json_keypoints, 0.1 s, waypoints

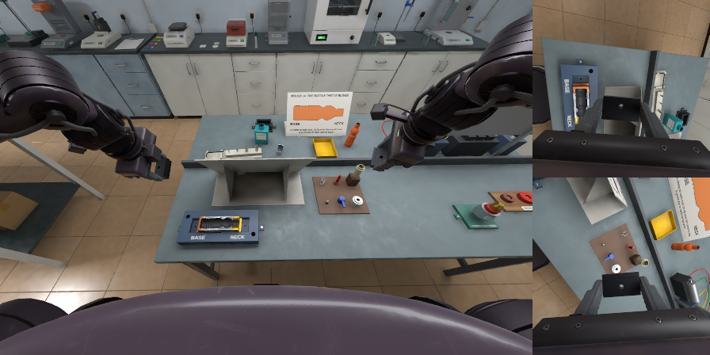R 456 -312 372, 34 -5 -94, 88 -34 33, 56. L 454 299 334, 34 5 -94, 94 0 34, 56. Base. Head 0 53. Camera 130 -5 720, 59 0 -80, 0 -100 0
{"right": {"points": [415.2, -306.4, 484.5, 422.2, -299.1, 359.1, 489.1, -324.6, 384.3]}, "left": {"points": [412.8, 292.6, 446.6, 489.6, 298.9, 347.1, 418.3, 299.0, 321.0]}, "base": [0.0, 0.0, 0.000], "head": [-0.002, 0.930]}

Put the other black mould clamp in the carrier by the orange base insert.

{"right": {"points": [414.6, -303.4, 486.3, 426.4, -298.3, 362.5, 484.3, -320.2, 384.6]}, "left": {"points": [412.6, 295.3, 447.1, 484.6, 301.3, 345.8, 422.7, 301.4, 323.3]}, "base": [1.7, -11.6, 0.000], "head": [-0.015, 0.932]}
